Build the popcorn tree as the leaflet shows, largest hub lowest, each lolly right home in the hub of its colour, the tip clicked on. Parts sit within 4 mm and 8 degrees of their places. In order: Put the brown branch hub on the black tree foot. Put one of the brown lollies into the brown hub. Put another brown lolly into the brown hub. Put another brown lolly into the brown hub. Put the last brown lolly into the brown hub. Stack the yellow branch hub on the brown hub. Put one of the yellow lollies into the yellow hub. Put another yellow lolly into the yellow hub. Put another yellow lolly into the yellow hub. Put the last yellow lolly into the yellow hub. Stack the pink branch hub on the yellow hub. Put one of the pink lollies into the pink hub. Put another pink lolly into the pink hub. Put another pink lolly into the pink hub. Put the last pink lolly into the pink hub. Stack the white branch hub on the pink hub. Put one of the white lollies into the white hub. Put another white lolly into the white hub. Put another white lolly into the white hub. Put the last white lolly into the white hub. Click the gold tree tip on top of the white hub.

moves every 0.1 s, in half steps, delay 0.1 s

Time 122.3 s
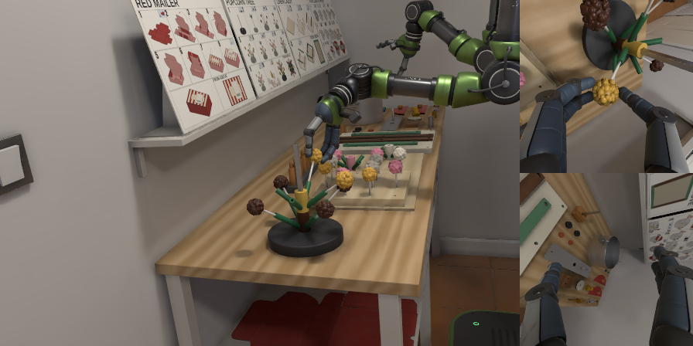C518 R622556741454552572473414544126t500425646i512574647m488574647e683554645 L529587546456585470443448437031t500524645i512476646m488476646e643554539

L496512483
L494518475
L493520474
L493518474
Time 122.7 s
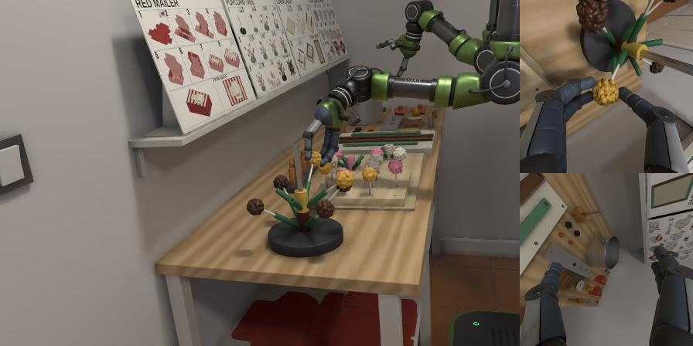C518 R622556741454552572473414544126t500425646i512574647m488574647e683554645 L529589544456585470443448437031t500524645i512476646m488476646e643554539

L494514480
L496510486
hold
hold
